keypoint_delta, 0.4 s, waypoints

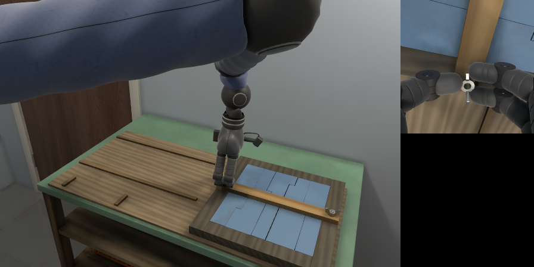R 85 587 811, -5 100 -4, -29 -5 -96, 7, tips 0 -17 159, 15 11 159, -15 14 161. Base. Camera 648, 1 47 88, 100 -1 0

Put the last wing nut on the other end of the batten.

R500504500498501494501501507t500503499i500499500m500495498 B500500500
